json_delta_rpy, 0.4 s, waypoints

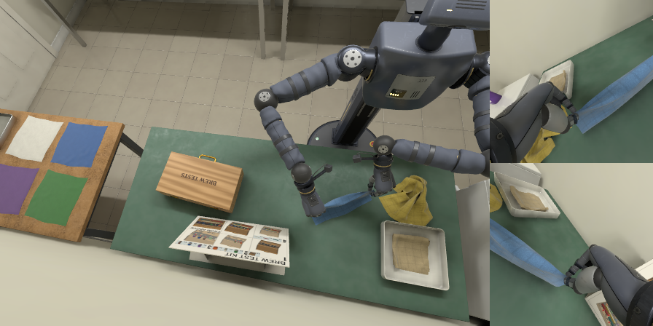R 572 -266 907, 5 10 -99, 84 54 9, 0, tips 15 38 125, 17 51 126, 7 45 63, -10 43 56, -22 42 51. L 462 -50 906, 11 -2 -99, -93 -36 -9, 0, tips 16 -38 123, 17 -53 124, 7 -45 63, -10 -43 56, -22 -42 51. Base. Camera 782 -423 1960, -33 -15 -93, -16 98 -10

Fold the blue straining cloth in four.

{"right": {"position": {"x": -22.0, "y": -11.8, "z": -23.4}, "rotation": {"roll": 1.4, "pitch": -2.0, "yaw": 0.2}, "thumb": {"thumb_x": 1.3, "thumb_y": 11.5, "thumb_z": -3.7}, "index": {"index_x": 1.8, "index_y": -12.4, "index_z": -4.6}, "middle": {"middle_x": 0.0, "middle_y": 0.0, "middle_z": -0.1}, "ring": {"ring_x": -0.5, "ring_y": -0.2, "ring_z": 0.0}, "little": {"little_x": 0.5, "little_y": -0.3, "little_z": 0.4}}, "left": {"position": {"x": -22.4, "y": -11.8, "z": -22.3}, "rotation": {"roll": 0.7, "pitch": -1.8, "yaw": 0.0}, "grip": 0.01, "thumb": {"thumb_x": 0.1, "thumb_y": -5.4, "thumb_z": -1.8}, "index": {"index_x": 0.8, "index_y": 4.9, "index_z": -1.7}, "middle": {"middle_x": -0.1, "middle_y": 0.0, "middle_z": 0.0}, "ring": {"ring_x": -0.2, "ring_y": -0.3, "ring_z": 0.3}, "little": {"little_x": 0.4, "little_y": -0.1, "little_z": 0.6}}, "base": {"forward": 0.1, "left": 0.0, "turn_left": 0.0}}
